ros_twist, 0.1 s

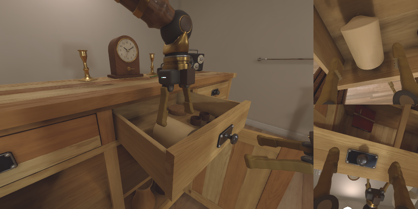R 442 -220 382, 64 65 -40, -71 70 0, 100. L 490 -23 448, -6 -6 -100, 71 -70 0, 100. Camera 180 7 587, 94 8 -33, 8 -100 0

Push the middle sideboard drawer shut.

right_twist: {linear: {x: 0.000, y: 0.000, z: 0.000}, angular: {x: 0.00, y: 0.00, z: 0.00}}
right_gripper: {position: 0.100}
left_twist: {linear: {x: -0.057, y: 0.054, z: 0.167}, angular: {x: 0.00, y: 0.00, z: 0.00}}
left_gripper: {position: 0.100}
